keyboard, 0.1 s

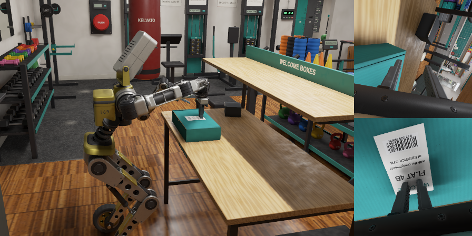R 160 658 1940, 0 100 0, -23 0 97, 15. L 100 598 2113, 84 50 20, 49 -86 12, 43. Base. Camera 750, 1 33 94, 100 -2 0

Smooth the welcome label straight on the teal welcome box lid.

R> x1 L> a1 r1 w16 z4
